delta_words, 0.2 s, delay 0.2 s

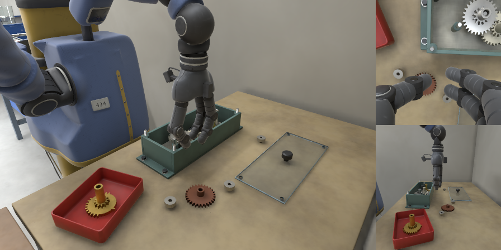R 12 335 546, -1 100 1, 68 0 73, 20, tips 0 -22 177, 15 20 178, -15 20 178. Base. Camera 1283, 0 48 88, 100 0 0

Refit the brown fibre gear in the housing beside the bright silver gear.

R right 17 down 47 near 72 tipnear 1 ccw 1 open 1t500500500i500500500m500500500 B500500500
